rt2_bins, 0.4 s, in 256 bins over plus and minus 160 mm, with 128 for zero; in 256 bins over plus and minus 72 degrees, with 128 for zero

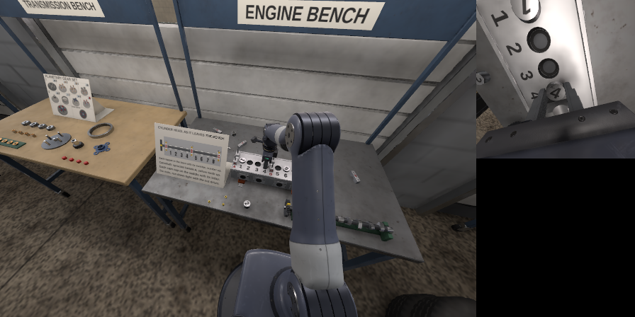R 584 163 114, 0 0 -100, 100 -1 0, 34. Base. Head 14 48. Camera 18 173 777, 64 16 -75, 25 -97 0

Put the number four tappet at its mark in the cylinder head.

0 128 127 128 128 128 128 138 128 128 128 128 128
